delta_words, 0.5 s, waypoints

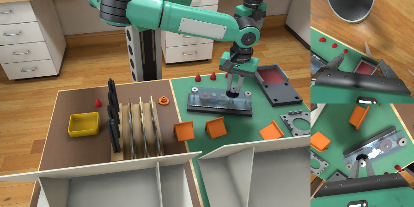R 245 579 687, 0 100 0, -89 0 45, 21. L 339 520 945, 0 100 0, 90 0 43, 110. Camera 673, -3 68 73, 100 5 0

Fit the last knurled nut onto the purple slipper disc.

R left 1 down 1 cw 39 close 21 L right 0 tipaway 0
